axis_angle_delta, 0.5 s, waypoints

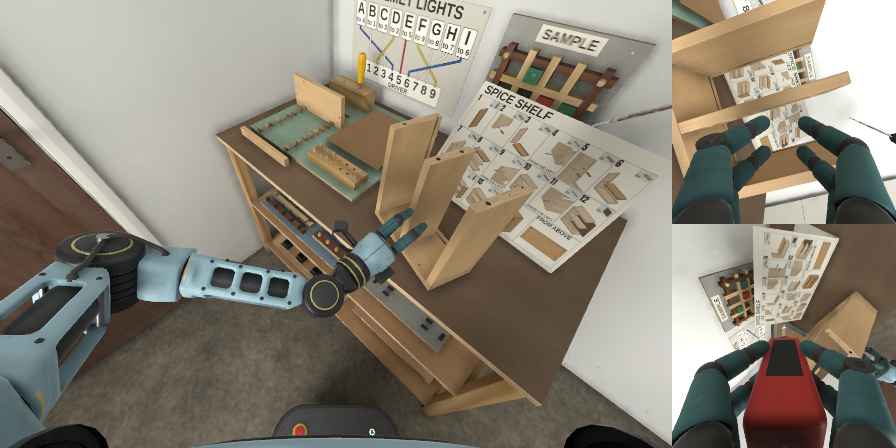R 375 -402 489, 71 1 -70, -61 50 -61, 29, tips 19 -22 129, 19 23 130, -19 26 130, -19 -25 130. L 451 -143 177, 65 -76 2, -24 -18 95, 28, tips 18 22 131, 19 -22 131, -19 -22 131, -19 22 131. Base. Head 0 52. Camera 128 -2 597, 62 0 -79, 0 -100 0

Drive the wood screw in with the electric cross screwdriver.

right position: 0.0 0.0 0.1; rotation: 0.10 -0.98 0.20 0.1; gripper: 1.4; thumb: -0.1 3.6 -2.0; index: 0.3 -5.2 -4.3; middle: 0.3 -5.4 -4.4; ring: 0.3 5.4 -4.3
left position: 2.2 0.5 -1.9; rotation: 0.59 -0.78 -0.20 39.4; gripper: 2.8; thumb: 0.0 0.0 0.0; index: 0.0 -0.1 0.0; middle: 0.0 0.0 0.0; ring: 0.0 0.1 0.0
base: 0.0 0.0 0.0
head: -0.2 0.0
